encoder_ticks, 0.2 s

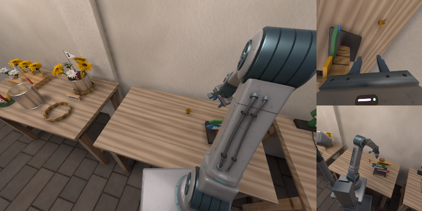R joints 20 20 -7 117 12 24 34, 517 -214 252, 32 -11 -94, 90 35 26, 44. Torso joints 555. Base. Camera 2 149 804, 66 0 -75, -1 -100 0
2278,2271,1969,3381,2182,2325,2433,44,555,0,0,2048

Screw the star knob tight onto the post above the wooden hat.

2266,2310,2008,3356,2093,2319,2289,41,555,0,0,2048
